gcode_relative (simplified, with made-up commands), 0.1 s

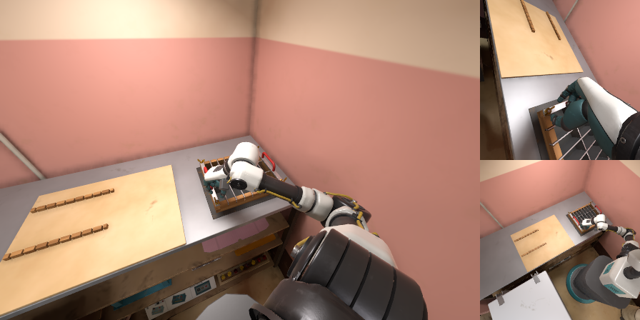R 415 -308 124, 0 0 -100, 93 36 0, 17, tips 15 25 125, 15 69 126, 6 44 74, -10 40 66, -22 39 60. Base. Head -45 38. Camera 66 -67 630, 53 -56 -64, -71 -70 2

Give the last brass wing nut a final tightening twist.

G91 G1 X-0.4 Y-0.1 Z5.7 A0.0 B0.0 C0.0 S16.5
